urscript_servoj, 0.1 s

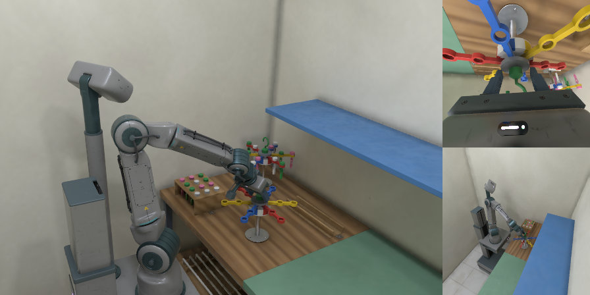R joints 40 -17 33 132 45 38 -59, 455 54 177, 55 24 -80, -39 92 0, 56. Torso joints 376. Base. Camera -287 -1035 934, 43 81 -40, 89 -46 3
servoj([0.6933, -0.3036, 0.5691, 2.2964, 0.7931, 0.6617, -1.0283])
rq_move(125)
set_torso([0.376])
set_base([0.000, 0.000, 0.0000])

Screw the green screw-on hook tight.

servoj([0.7856, -0.2570, 0.6962, 2.1913, 0.5576, 0.7698, -0.7995])
set_base([0.000, 0.000, -0.0002])
